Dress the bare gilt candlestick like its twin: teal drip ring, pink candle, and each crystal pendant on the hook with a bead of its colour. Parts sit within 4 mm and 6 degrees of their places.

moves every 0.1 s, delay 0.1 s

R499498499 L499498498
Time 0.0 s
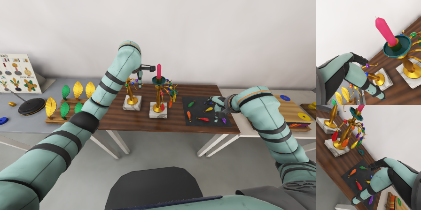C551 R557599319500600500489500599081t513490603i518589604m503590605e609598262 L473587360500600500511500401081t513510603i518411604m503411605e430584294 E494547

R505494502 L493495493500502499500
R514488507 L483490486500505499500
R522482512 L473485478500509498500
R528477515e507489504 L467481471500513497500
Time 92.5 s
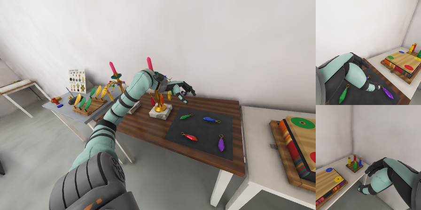C536 R614508193512583555598500479036t512515605i518563606m504564606e569522120 L519566342553567447428502431033t513492605i513430605m505463562e419579330 E552527

L532534483508527503500e545519508
L530535482507527503500
L527536481508526503500
L524536481508526502500
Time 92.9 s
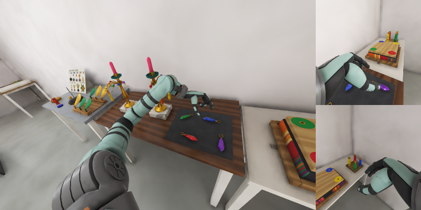C536 R614508193512583555598500479036t512515605i518563606m504564606e569522120 L532582334525575439406503466033t513492605i513430605m505463562e438586334 E552527

L521536481508526501500
L519536482508526501500
L517536483508526501500e539512492
L515535484508525500500
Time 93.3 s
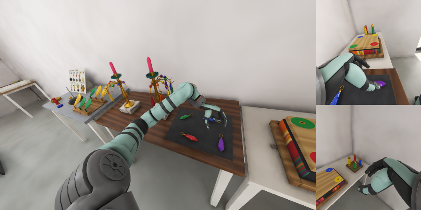C536 R614508193512583555598500479036t512515605i518563606m504564606e569522120 L542600327498583444400502507033t513492605i513430605m505463562e454591333 E552527

L510532488506520500500
L506527493504514500500
L502515497503507500500
hold
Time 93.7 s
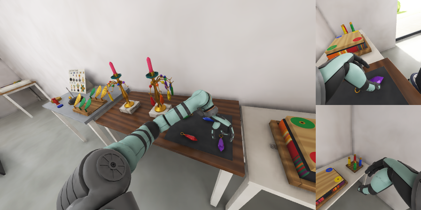C536 R614508193512583555598500479036t512515605i518563606m504564606e569522120 L546615322482587455407500538033t513492605i513430605m505463562e467595329 E552527

hold
hold
hold
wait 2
L499499500
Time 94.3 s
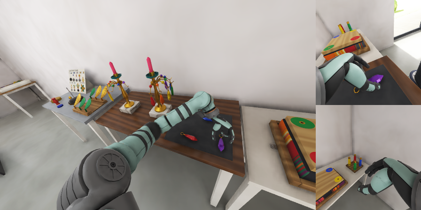C536 R614508193512582555598500479036t512515605i518563606m504564606e569522120 L547616322481588456408499539033t513492605i513430605m505463562e467595329 E552527

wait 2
L499504500500501499500t500498500i500503500
L500510499t500496500i500505500
L500512499500501500500i500505500
L500511499t500496500i500505500
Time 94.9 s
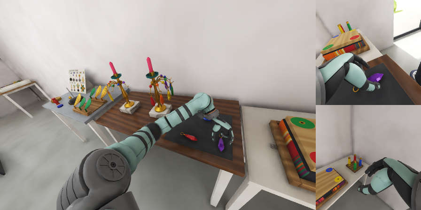C536 R614508193512582555598500479036t512515605i518563606m504564606e569522120 L547619322481588456408500540030t513490605i513432605m505463562e468596328 E552527

L499510499t500496500i500505500
L499509500t500496500i500505500
L499505500t500496500i500505500
Lt500495500i500505500
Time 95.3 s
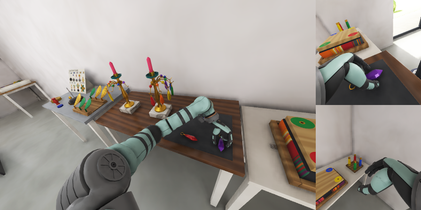C536 R614508193512582555598500479036t512515605i518563606m504564606e569522120 L547624322480588456409500541023t513486605i513438605m505463562e468598327 E552527

Lt500494500i500505500
Li500505500
Lt499494499i500505500
Lt499493499i500505500
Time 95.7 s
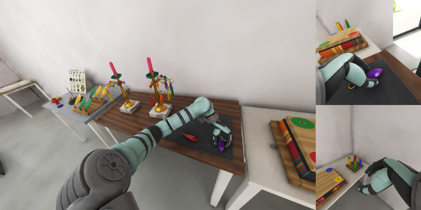C536 R614508193512582555598500479036t512515605i518563606m504564606e569522120 L547625322480588456409500541016t513482605i513443605m505463562e468598327 E552527

Li500505500
Lt500495499i501505498
Lt501491498i502510497m500500498
Lt501488497i502512496m500500497
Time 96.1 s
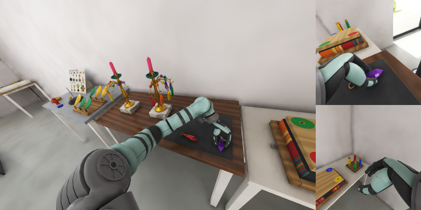C536 R614508193512582555598500479036t512515605i518563606m504564606e569522120 L547625322481588456409500541012t513479605i513446606m505463562e468598327 E552527

Lt501492498i501507498
Lt500494498i500505498m500500497
hold
Lm500500497
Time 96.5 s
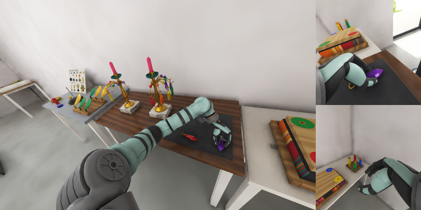C536 R614508193512582555598500479036t512515605i518563606m504564606e569522120 L547625322480588456409500541011t513479604i513447605m505463559e468598327 E552527

L499497499
L498489500
L494480500
L480477500500498499500
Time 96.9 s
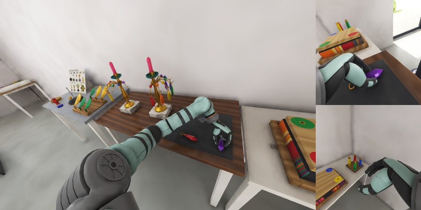C536 R614508193512582555598500479036t512515605i518563606m504564606e569522120 L547623322480588456409500540011t513479604i513447605m505463556e468598327 E552527

L464478502500496499500t501494499i501506499m500499499e465498506
L454482505499492500500t501492499i501508498m500499498e453499504
L449486507500488500500t501491498i501509497e444498501
L448488509502486500500t501489498i501511497m500500498e440496496
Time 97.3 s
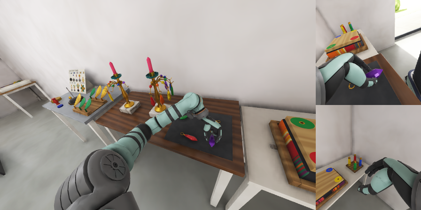C536 R614508193512582555598500479036t512515605i518563606m504564606e569522120 L533614323485588455406500534012t513478604i513447605m505462555e452596330 E552527

L448489510504485499500t501488497i502512496e440493491
L449489512507485499500t501487497i502513496e442492486
L449489514511486499500e446491482
L450489516513487500500e450491478
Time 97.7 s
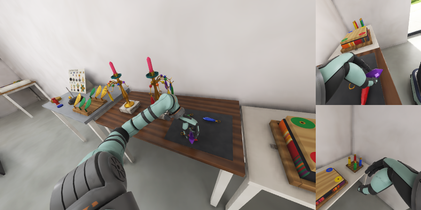C536 R614508193512582555598500479036t512515605i518563606m504564606e569522120 L511610327496591460401501511011t513478604i513447605m505462553e425594326 E552527

L452489518514486500500e456492476
L453488520514486501500e462494475
L454488522514487502500e469496475
L456487525514487503500e474496477
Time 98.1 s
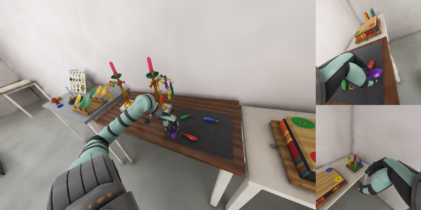C536 R614508193512582555598500479036t512515605i518563606m504564606e570522120 L490605336504598480401501490011t513478604i513447605m505462553e405591314 E552527

L457486526514486504500e480497480
L459486528514486504500
L461485531514486505500
L463484533514486506500e493497494
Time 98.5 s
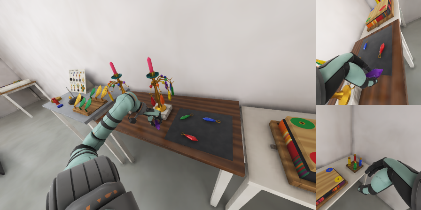C536 R615508193512582555598500479036t512515605i518563606m504564606e570522120 L474601346502600499404501472011t513478604i513447605m505462553e396590305 E552527

L465484535514486506500e497499497
L468484537514486507500e500498502
L470483538514486508500e502496506
L473482539514485509500e504494510
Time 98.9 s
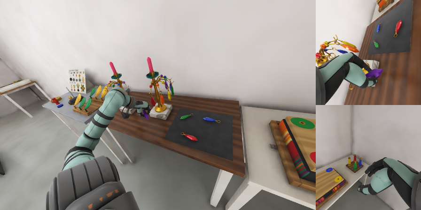C536 R615508193512582555598500479036t512515605i518563606m504564606e570522120 L456594364490597521413501451011t513478604i513447605m505462553e394589304 E552527

L475481540514484510500e507493514
L478481542514485511500
L480482543514487512500
L482481544515490513500
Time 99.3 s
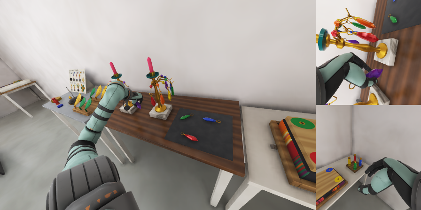C536 R615508193512582555598500479036t512515605i518563606m504564606e570522120 L445586383470589535426501433011t513478604i513447605m505462553e397585310 E552527

L484482543514493513500
L487486537511497510500
L489491529507499506500
L493494516504500503500
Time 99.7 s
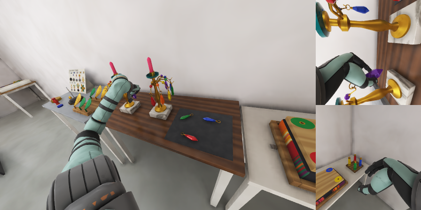C536 R615508193512583555598500479036t512515605i518563606m504564606e570522120 L438579401452575546433502426011t513478604i513447605m505462553e401581317 E552527

hold
Lt502489497i502510497
Lt502493498i501506498
Lt501494499i501505499
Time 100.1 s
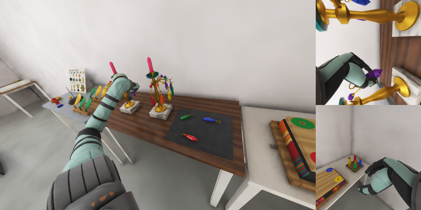C536 R614508193512583555598500479036t512515605i518563606m504564606e570522120 L436578406450572548433502426011t513478604i513447605m505462553e402580318 E552527

Lm500500501
hold
Lt500495499
hold
hold
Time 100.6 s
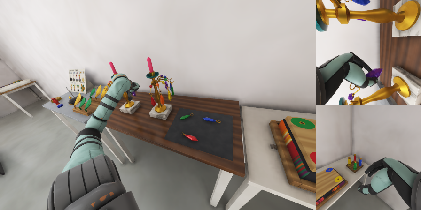C536 R615508193512583555598500479036t512515605i518563606m504564606e570522120 L436578406450572548433503426012t514478605i513446605m505463554e402580318 E552527

L498500499501500504500
L497501500502501507500
L496502501503501507500
L495504503504501506500
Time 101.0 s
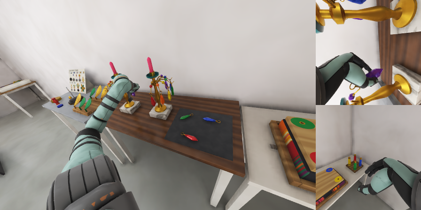C536 R615508193512583555598500479036t512515605i518563606m504564606e570522120 L435578406446568550432500427012t514478605i513446605m505463554e402580318 E552527

L494505504504500505500
L493505504504500505500
L493505504504500505500
L494505504504500504500
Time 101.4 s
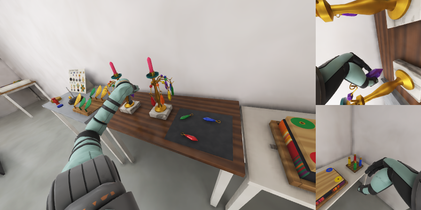C536 R615508193512583555598500479036t512515605i518563606m504564606e570522120 L432581408440559554432498427012t514478605i513446605m505463554e401581316 E552527

L495504504505500504500
L494503503505500505500
L494502503505500506500
L495501503505500506500
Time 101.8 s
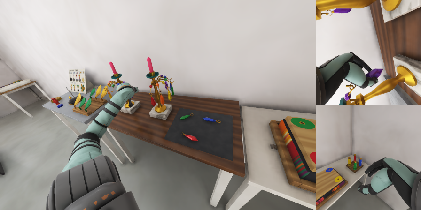C536 R615508193512583555598500479036t512515605i518563606m504564606e570522120 L430583411436551558432498427012t514478605i513446605m505463554e400583314 E552527

L497501502504500503500t499495499m500500501
L499502500
hold
hold
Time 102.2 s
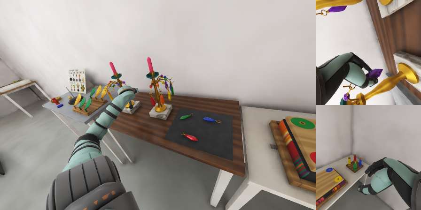C536 R615508193512583555598500479036t512515605i518563606m504564606e570522120 L429584412434546560432499427012t514479605i513446605m505463554e400585313 E552527

hold
Lt500497499i500503499
Lt501500500i500500501
Lt500501500i500499500
Lt500502500i500499500
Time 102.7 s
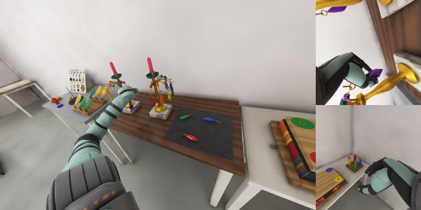C536 R615508193512583555598500479036t512515605i518563606m504564606e570522120 L429584412434546560432499427012t514479604i513446605m505463555e400585313 E552527

Lt500502500i500498499
Lt500503500i500497500
Lt500506500i500492500m500501502
Lt499504500m500501503
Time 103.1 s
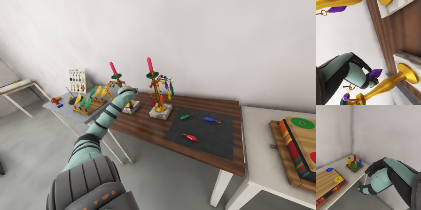C536 R615508193512583555598500479036t512515605i518563606m504564606e570522120 L429585412434546560432499427016t514481605i513444605m505462555e400585313 E552527

Lm500501506
Lm500500505
Lm500500504
hold
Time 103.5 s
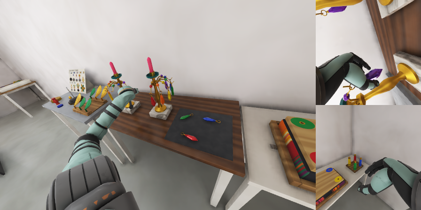C536 R615508193512583555598500479036t512515605i518563606m504564606e570522120 L429585412434546560432499427023t513485605i513437606m505464560e400585313 E552527

hold
hold
L506497492t500505500i500495500
L512498483499499500500t500507500i500493500
L507508475497495500500
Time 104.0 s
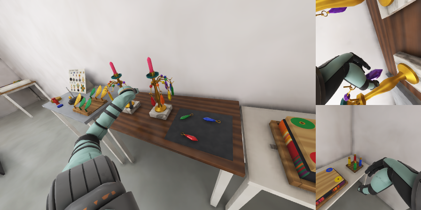C536 R615508193512583555598500479036t512515605i518563606m504564606e570522120 L429584411434546560432499427023t513486605i513436606m505464562e400585313 E552527

L499521469496491501500t500503500
L499531466495489501500
L505536466494489501500
L515535466494491502500
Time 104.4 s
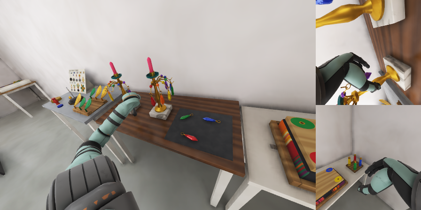C536 R615508193512583555598500479036t512515605i518563606m504564606e570522120 L432593398428548550441494420033t513492605i513430606m505464562e401593309 E552527

L523532465494493503500
L531526466494494503500
L537520467496496503500
L542514470497498502500
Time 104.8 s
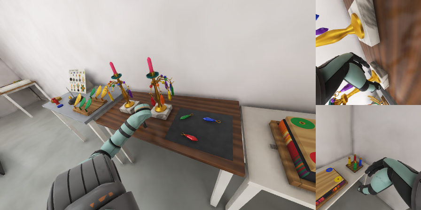C536 R615508193512583555598500479036t512515605i518563606m504564606e570522120 L439606384422549538450486415033t513492605i513430606m505464562e410606305 E552527

L546509473498498501500
L549505476
L550501480500499498500
L551499484501499496500
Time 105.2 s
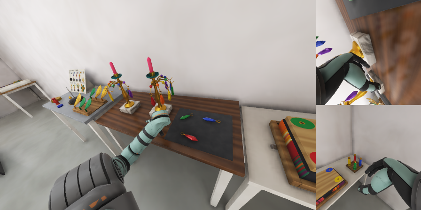C536 R615508193512583555598500479036t512515605i518563606m504564606e569522120 L462613370419548534453481414033t513492605i513430606m505464562e430618303 E552527

L551497488501499495500e548506503
L552496492501499494500
L552496495501499493500
L552497499501499492500
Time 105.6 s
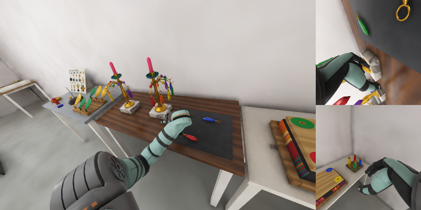C536 R614508193512583555598500479036t512515605i518563606m504564606e569522120 L485612365422553533454486413033t513492605i513430606m505464562e452621304 E552527

L552498501500500491500
L552499502500500490500
L551501502499500490500e535486506
L551501501499501490500
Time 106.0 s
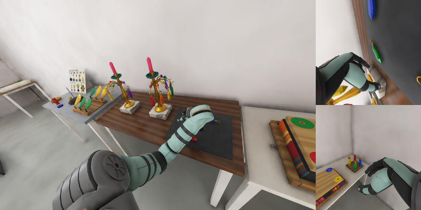C536 R614508193512583555598500479036t512515605i518563606m504564606e569522120 L507612365428561532454492412033t513492605i513430606m505464562e472618305 E552527

L552501500499501490500
L552502499499502491500
L549503498499503492500
L540507499498502493500
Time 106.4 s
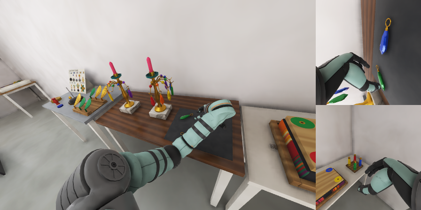C536 R614508193512583555598500479036t512515605i518563606m504564606e569522120 L534613365438572532452498412033t513492605i513430606m505464562e487610306 E552527

L530510500499502495500
L515507501
L502502501499501498500
hold
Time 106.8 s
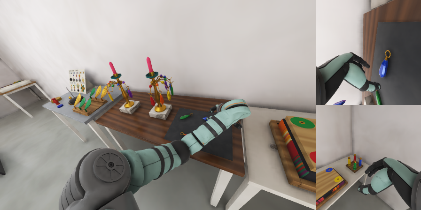C536 R614508193512582555598500479036t512515605i518563606m504564606e569522120 L548616364443576532450500413033t513492605i513430606m505464562e495604306 E552527

hold
hold
L499499500
L499502500t500495500i500504500
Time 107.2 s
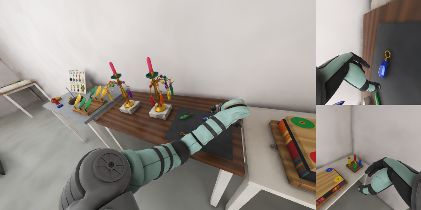C536 R614508193512582555598500479036t512515605i518563606m504564606e569522120 L548616365444576532450499413033t513492605i513430606m505464562e495604306 E552527

L500508500
L500512500t500495500i500504500e497499503
L499512500t500496500i500505500
L499510500t500496500i500505500
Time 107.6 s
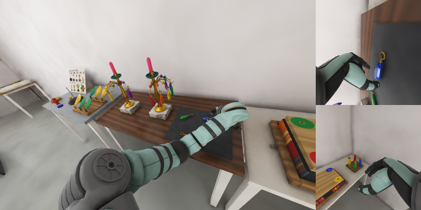C536 R614508193512582555598500479036t512515605i518563606m504564606e569522120 L549621365444576532450499413026t513487605i513434606m505464562e494605307 E552527

L499510500t500496500i500506500
L499508500t500496500i500506500
Lt500496500i500506500
Lt500495500i500506500
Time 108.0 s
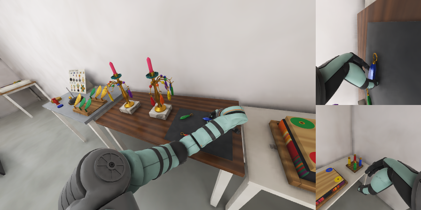C536 R614508193512582555598500479036t512515605i518563606m504564606e569522120 L549625365444576532450500413019t513483605i513440606m505464562e493606307 E552527

Lt500495500i500507500
Lt500495500i500507500
Lt500495500i501508500
Lt500497499i501506498
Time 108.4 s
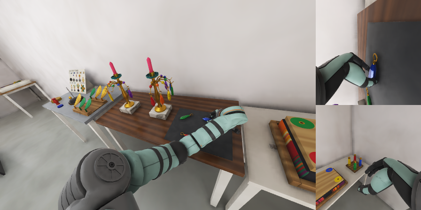C536 R614508193512582555598500479036t512515605i518563606m504564606e569522120 L549625365444576532450500413012t512479605i512445607m505464562e493606307 E552527

Lt501492497i502511496m500500499
Lt501486496i502515494m500500497
Lt501485496i502515495
Lm500500497
Lm500500497
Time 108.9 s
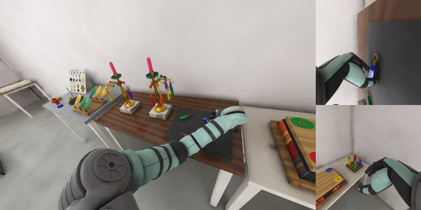C536 R614508193512582555598500479036t512515605i518563606m504564606e569522120 L549625365444576532450500413010t512478604i513448606m505464559e493606307 E552527

hold
Lm500500497
hold
L498494500
L496485499500499500500t502486496m500500498
L487480495500494499500t502490498i502510497
